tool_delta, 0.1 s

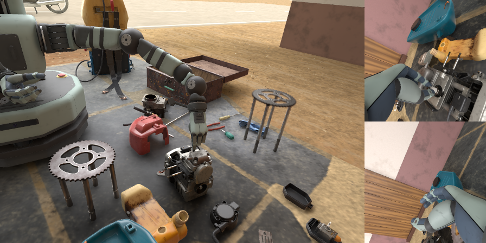R -345 224 528, 96 -29 0, 11 37 -92, 34, tips 13 16 105, 19 63 105, 6 62 105, -9 34 55. L 70 456 616, 2 100 0, -15 1 99, 0, tips 12 -33 104, 14 -49 106, 5 -38 53, -8 -35 47. Camera 646, 3 51 86, 100 -6 0

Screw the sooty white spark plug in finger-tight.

R500500500500500500499t500499500i500500500m500500500r500500499 L501500501500501499501t501495498i501507498m500500500r500500500
